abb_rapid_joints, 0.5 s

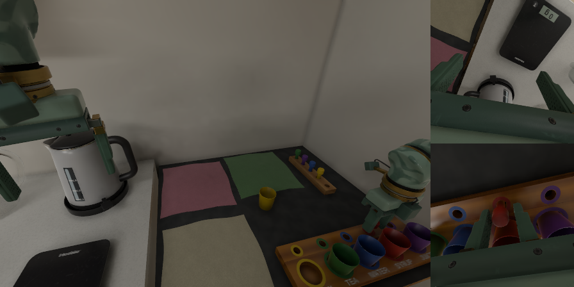R joints 24 128 -61 117 -78 48 -8, 236 -562 933, 0 0 -100, -24 -97 0, 34. L joints 134 19 -98 89 -96 116 -150, 453 58 1183, 0 0 -100, 0 100 0, 110. Torso joints 302. Base. Head -28 30. Camera 160 -43 1363, 76 -41 -50, -47 -88 0
T_ROB_R: MoveAbsJ [23.7,127.7,-60.5,117.5,-77.9,48.4,-8.4], vmax, fine, tool0;
T_ROB_R: g_MoveTo 33.6;
T_ROB_L: MoveAbsJ [133.8,18.8,-98.3,88.6,-95.6,115.9,-149.9], vmax, fine, tool0;
T_ROB_L: g_MoveTo 110.0;
Set_torso [302.1];
Set_base [0.0,0.0,0.0];
Set_head [-28.0,30.0];

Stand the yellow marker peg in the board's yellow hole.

T_ROB_R: MoveAbsJ [24.9,130.2,-58.8,117.3,-75.6,52.2,-11.8], vmax, fine, tool0;
T_ROB_R: g_MoveTo 36.6;
